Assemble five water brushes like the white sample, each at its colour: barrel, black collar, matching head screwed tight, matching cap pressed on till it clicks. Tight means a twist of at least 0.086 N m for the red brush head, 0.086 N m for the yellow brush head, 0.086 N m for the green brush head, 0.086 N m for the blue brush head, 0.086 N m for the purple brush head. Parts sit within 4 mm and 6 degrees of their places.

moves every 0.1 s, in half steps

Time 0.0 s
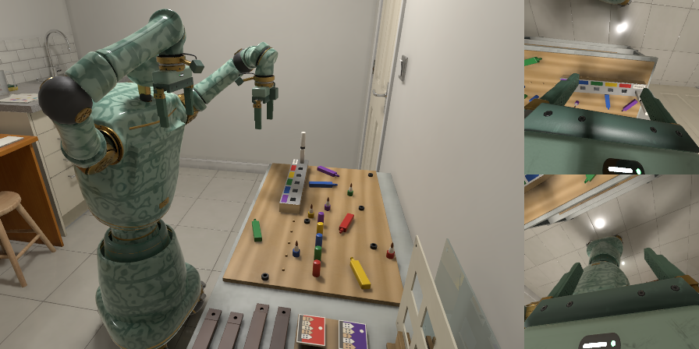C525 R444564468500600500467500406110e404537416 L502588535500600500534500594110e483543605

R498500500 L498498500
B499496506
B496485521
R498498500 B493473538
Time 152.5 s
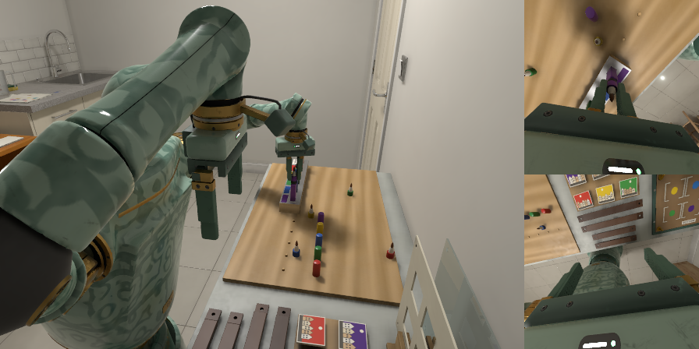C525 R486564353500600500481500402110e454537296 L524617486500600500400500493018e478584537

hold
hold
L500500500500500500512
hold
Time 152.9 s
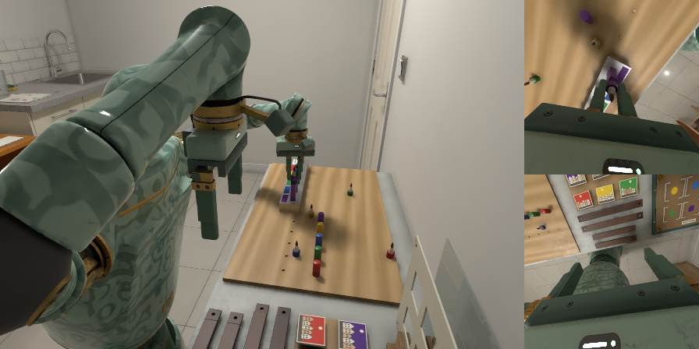C525 R486564353500600500481500402110e454537296 L524617486499600500400499498030e478584537

hold
L498498500
L498498500500492498500
L498498500500454500500
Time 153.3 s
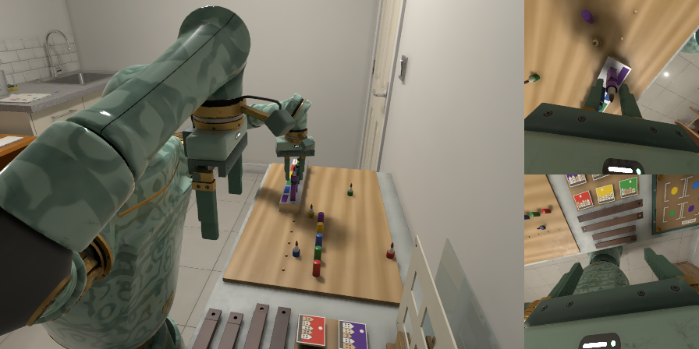C525 R486564353499600500481500402110e454537296 L524617486500600500400500491030e477584537

L498498500500412500500
L500500500500394500500
L500498500500390500500
L500498500500390500500
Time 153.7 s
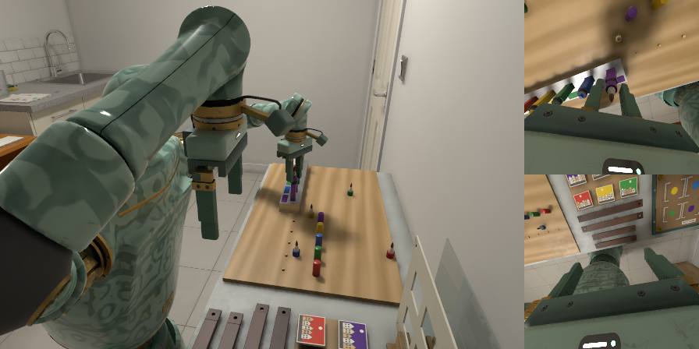C525 R486564353500600500481500402110e454537296 L524617486500600500428500430030e477584537

L500498500498390500500
L498500500498388500500
L498500500500390500500
L498500500500390500500
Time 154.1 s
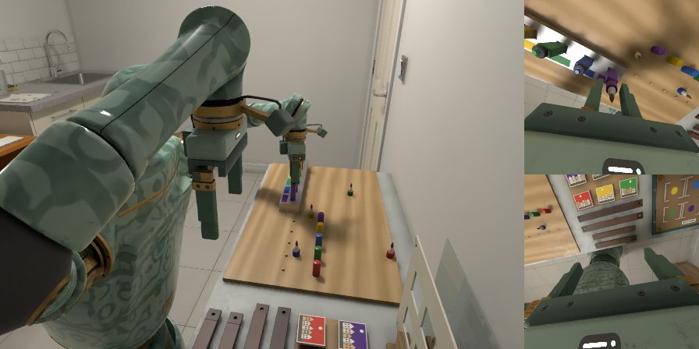C525 R486564353500600500481500402110e454537296 L524617486500600500504500400030e477583537

L500498500500390500500e498490502
L500498500500390500500
L498498500500390500500
L498500500498390500500
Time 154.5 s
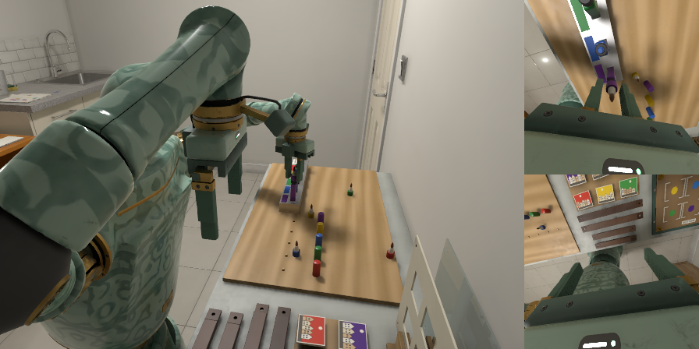C525 R486564353499600500481500402110e454537296 L524617486500600500583500444030e476582537

L500500500498390500500
L498498500500388502500
L498498500500390502500
L500500500500390500500
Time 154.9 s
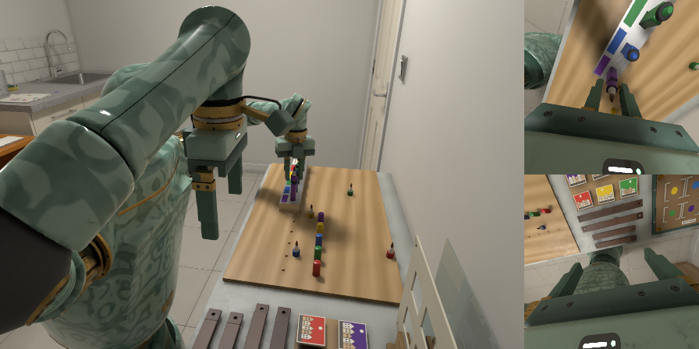C525 R486564353499600500481500402110e454537296 L524617486500600500597500523030e476581537

L500500500500390500500
L498498500498390500500
L498498500498390500500
L498498500500390500500
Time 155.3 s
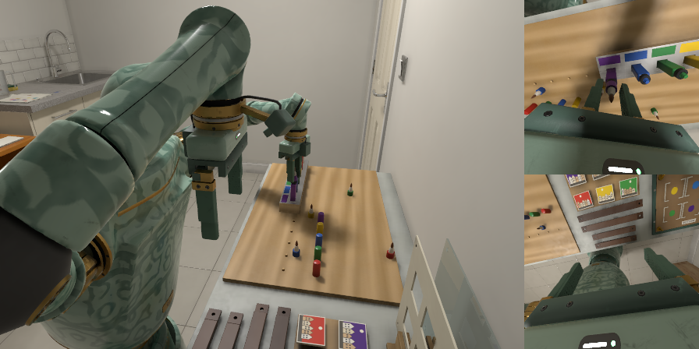C525 R486564353500600500481500402110e454537296 L524617486500600500548500588030e476581538

L500500498500390500500
L500500498500388500500
Re500502500 L498498500498388500500e496490500
L498498500498390500500
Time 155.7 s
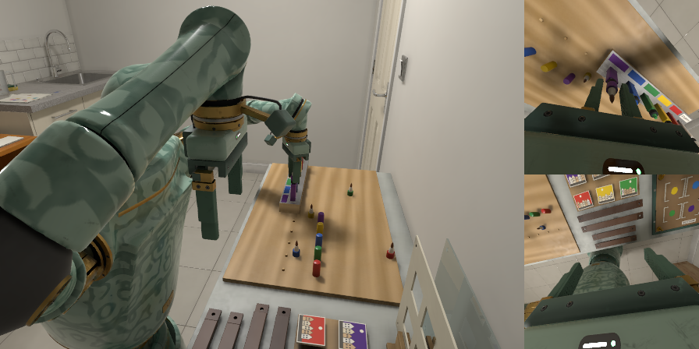C525 R486564353499600500481500402110e454537296 L524617486500600500467500594030e476580537

L500498500498398500500
L500500500500434500500
L498500500500478500500
L498498500
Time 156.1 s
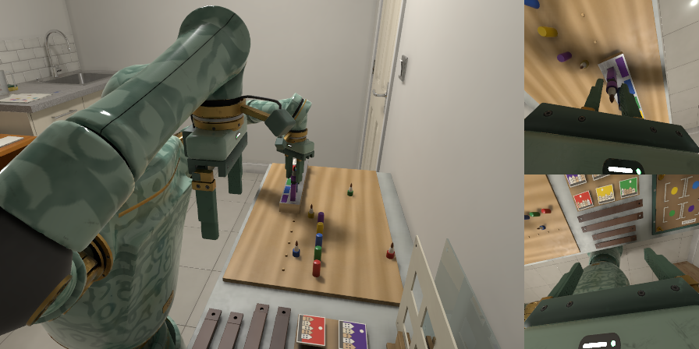C525 R486564353500600500481500402110e454537296 L524617486500600500433500575030e476579537

hold
L500500500500500500500
L498500500500500500481
hold
hold
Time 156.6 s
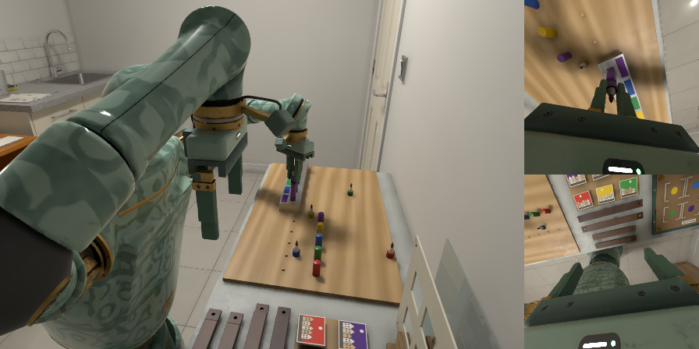C525 R486564353499600500481500402110e454537296 L524617486500600500433500575018e476579538

hold
L500498500500508500500
L500498500500546500500
L500498500502588500500
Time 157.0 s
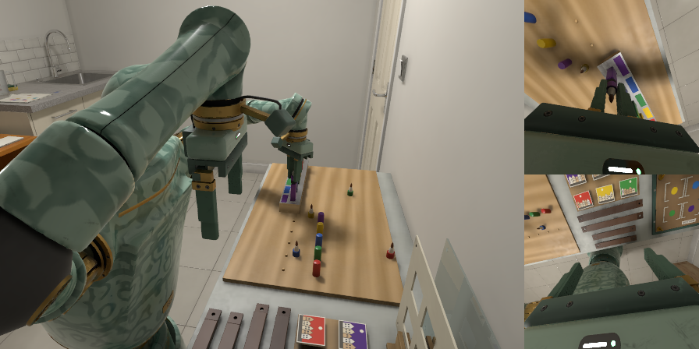C525 R486564353499600500481500402110e454537296 L524617486500600500453500588018e476579538

L498500500502606500500
L498500500500608500500
L500500502500610500500
L500498502500610498500
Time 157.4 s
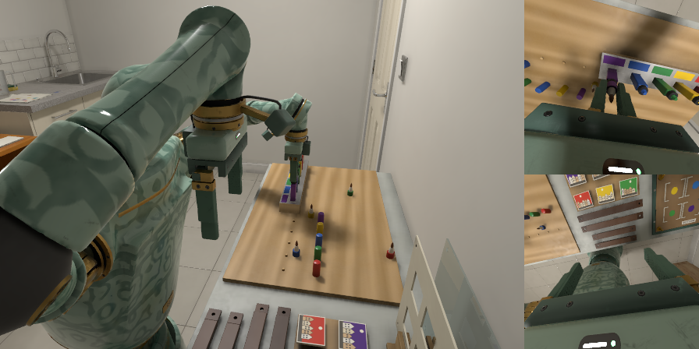C525 R486564353500600500481500402110e454537296 L524617486499600500533500594018e476580537

L500498500502610498500
L500500500502612498500
L500500500502612498500
L500498500500610498500
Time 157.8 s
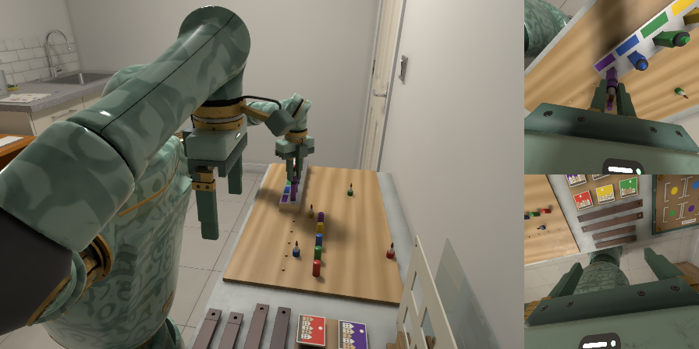C525 R486564353500600500481500402110e454537296 L524617486500600500592500539018e476581537

L500498500500610498500
L500500500502610498500
L500500500502608498500e500496502
L500498500500610498500
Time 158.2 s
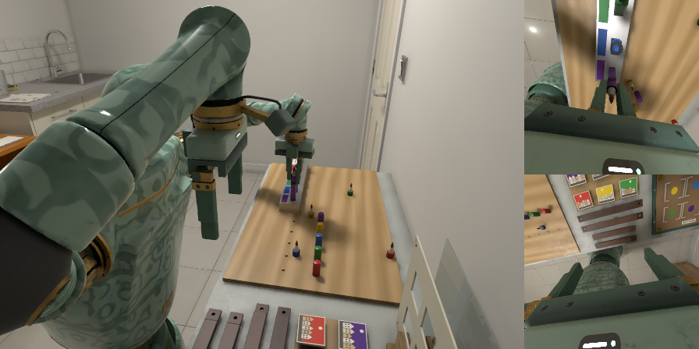C525 R486564353500600500481500402110e454537296 L524617486500600500591500458018e477582537

L500498500500612498500
L500500500500610498500
L500500500500610498500
L500500500500610498500
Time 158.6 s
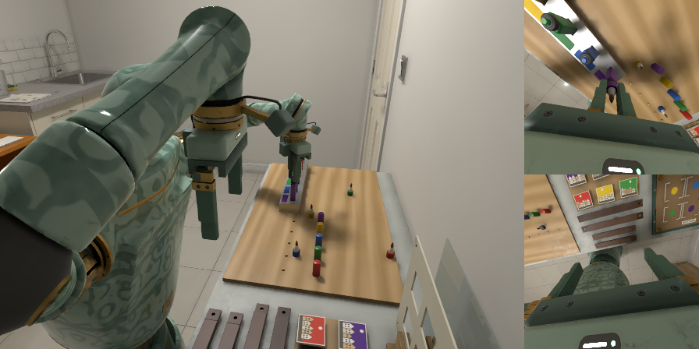C525 R486564353499600500481500402110e454537296 L524617486500600500530500405018e476582537

L498498500500612498500
L498498500502610500500
L498498500502612500500
L500498500500612500500
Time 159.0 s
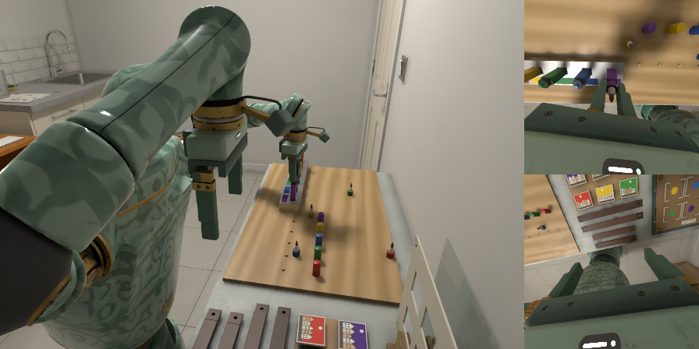C525 R486564353499600500481500402110e454537296 L524617486500600500450500413018e477583537

L500500500500612500500
L498500500500604500500
L498500500500566500500e498498502
L498500500500524500500
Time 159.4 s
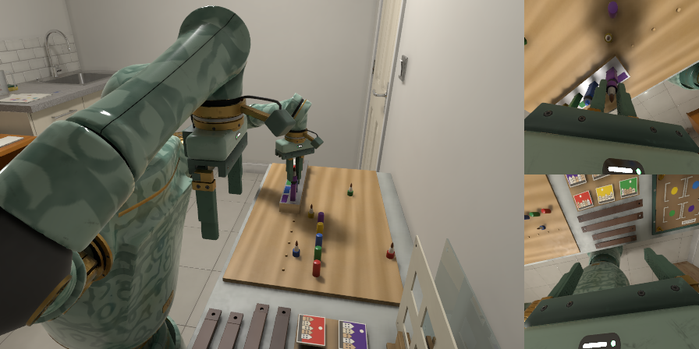C525 R486564353500600500481500402110e454537296 L524617486500600500410500456019e477584537

hold
hold
L500500500500500500520
hold
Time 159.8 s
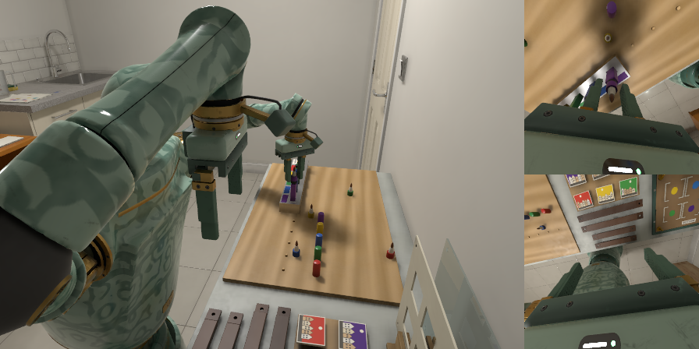C525 R486564353499600500481500402110e454537296 L524617486500600500410500457038e477583537

hold
hold
L498492500
L498464500
L498438498
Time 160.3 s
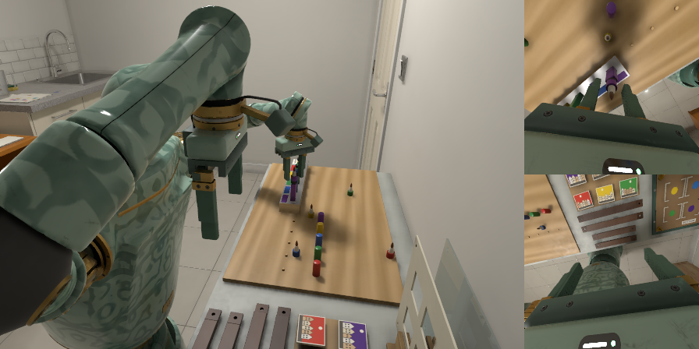C525 R486564353499600500481500402110e454537296 L524614486500600500410499457038e478583537

Re498500500 L500440492500498500500e514474491
Re498500500 L499456488500496500500e508462494
Re498500500 L499464488500496500500e500452494
L497464488500496500500e494446492
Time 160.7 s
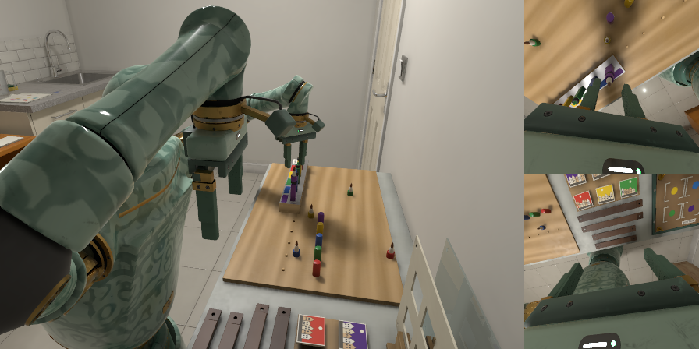C525 R486564353499600500481500402110e453537296 L524604484500600500411499455038e480575535

L497464486500494500500e490440493
L496474466500484500500e503448486
L496488440500470500500
L497506422500464500500
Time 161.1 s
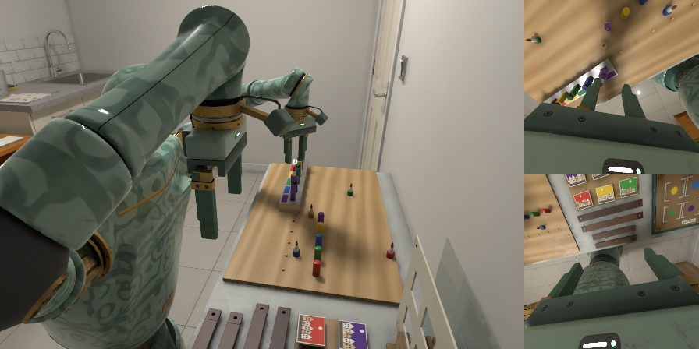C525 R486564353500600500481500402110e453536296 L524598479500600500415500447038e481564532

L497520416500462498500
L495530416498462498500
L495536416498462500500
L497542416498462500500
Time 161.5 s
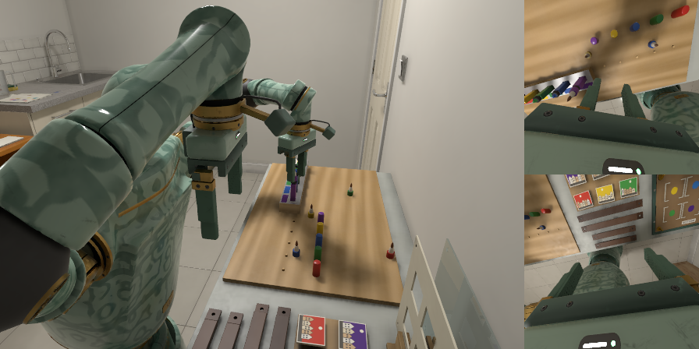C525 R486564353500600500481500402110e453536296 L523605459500600500437500422038e490557523

L495548416498464500500
L495552416498462498500e547480439
L495556416498462498500
L497558420498466500500
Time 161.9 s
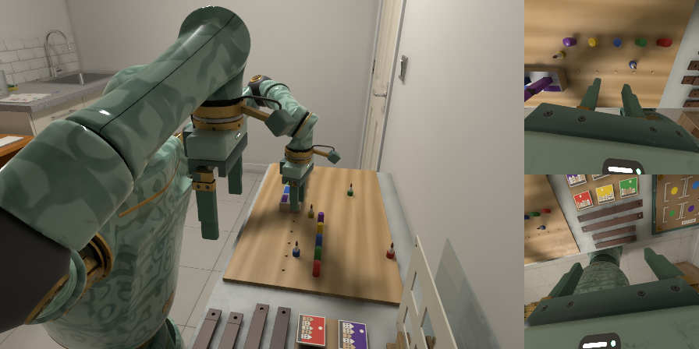C525 R486564353499600500481500402110e453537296 L522616440500600501461501408038e501553509

L498558428498468500500
L497550446498476498500
L496540466498486498500
L497524484498492500500
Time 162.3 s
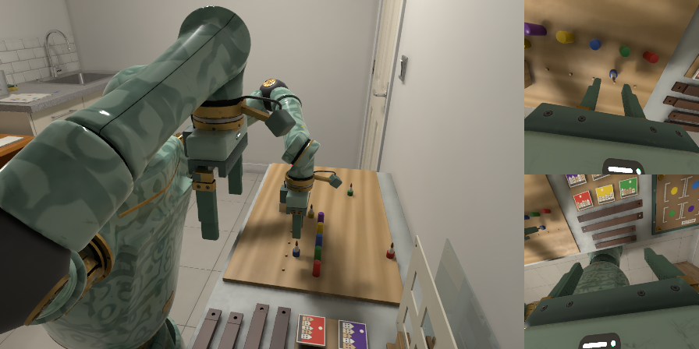C525 R486564353500600500481500402110e453537296 L521627429500600500478500402038e509554498

L500510494
hold
hold
hold
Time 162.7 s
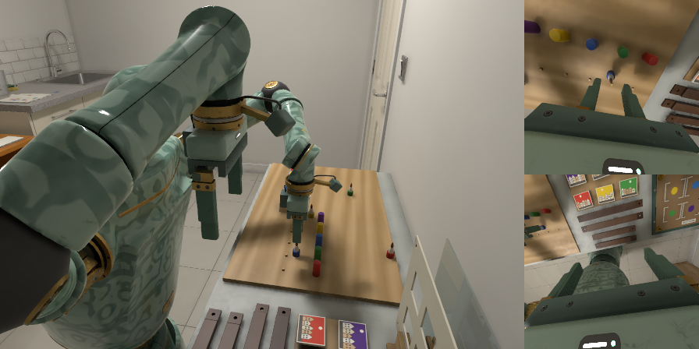C525 R486564353500600500481500402110e453537296 L521628428500600500480500402038e510555497

L498510502
L496520502
L496528502
L500530500500500498500
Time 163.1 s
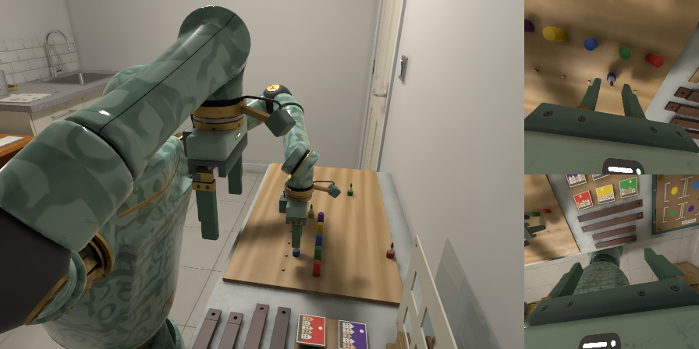C525 R486564353499600500481500402110e453537296 L521633428500600500480500402038e511557497

L500538500
L500542500e512516491
L498536500e508514494
L498526500
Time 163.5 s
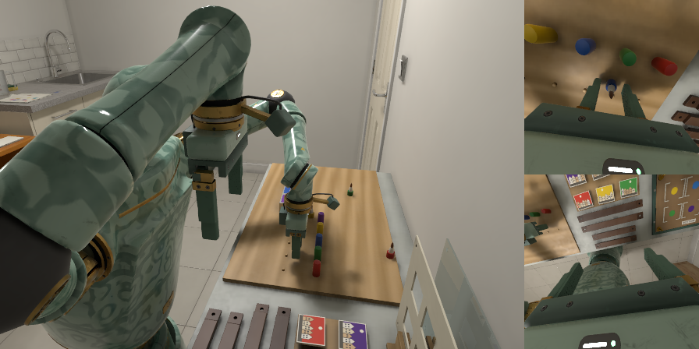C525 R486564353499600500481500402110e453537296 L521641428500600500480500402038e513561496

hold
hold
hold
L498500500500500500475
hold
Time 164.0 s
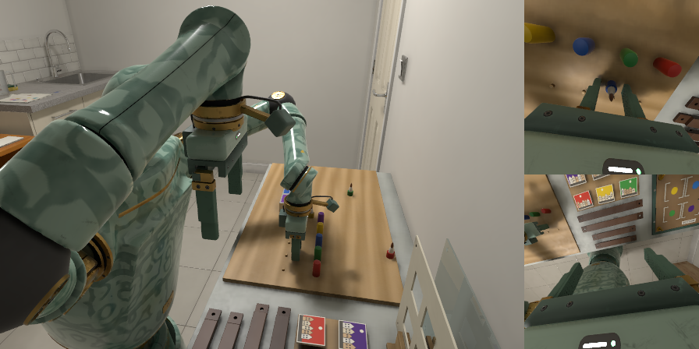C525 R486564353499600500481500402110e453537296 L521643428500600500480500402031e513562496

hold
L500498500
hold
L500498500500500500494
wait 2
L498468504
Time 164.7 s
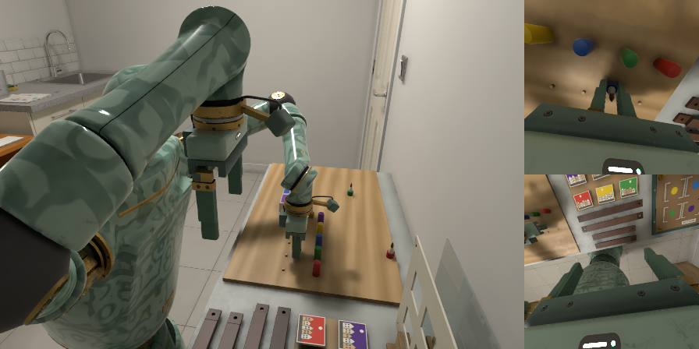C525 R486564353499600500481500402110e453537296 L521642428500600500480500402018e513562496

L499436512502496500500
L500418530502490500500
L501414548500486500500
L502416564500480500500
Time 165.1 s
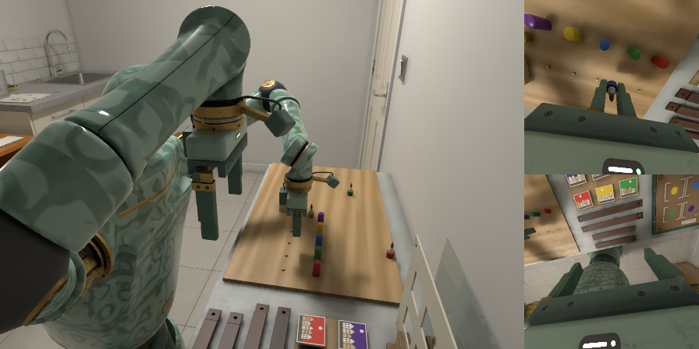C525 R486564353499600500481500402110e453537296 L522627434501600500486500401018e506555503

L504422574500476502500
L505430580500474502500e444498565
L505434586502474502500e450520567
L505440592502472500500e454534563
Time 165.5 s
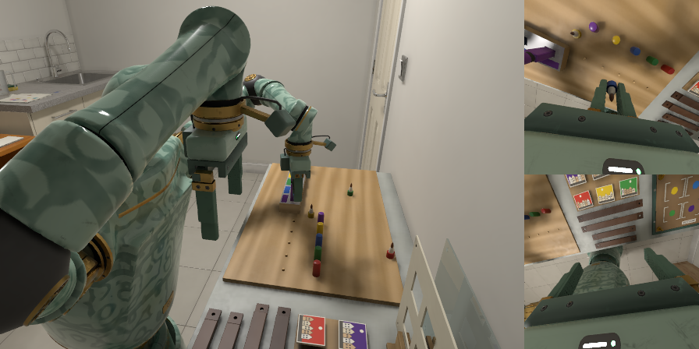C525 R486564353499600500481500402110e453537296 L523611451500600499504499400018e494554518

L506446594502470500500e453534557
L506454596502470502500e455532549
L508458600502470502500e457536545
L508468604502468500500e458538539
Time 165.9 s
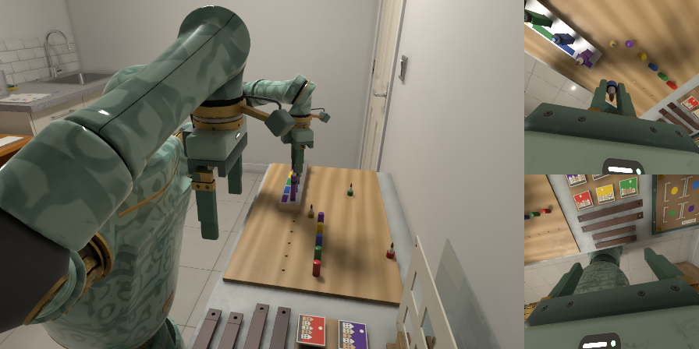C525 R486564353500600500481500402110e453537296 L524600471500600500526500403018e484562529

L508480606502466500500e452528535
L508500604502466502500e452530533
L506518600502468500500
L505546578502476500500
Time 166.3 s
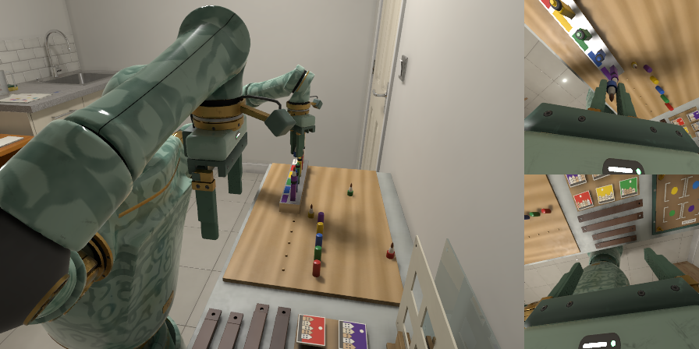C525 R486564353500600500481500402110e453537296 L526599493500600500549500413018e474570537

L503564554502482500500
L502560530502490502500
L501542512
L500522502
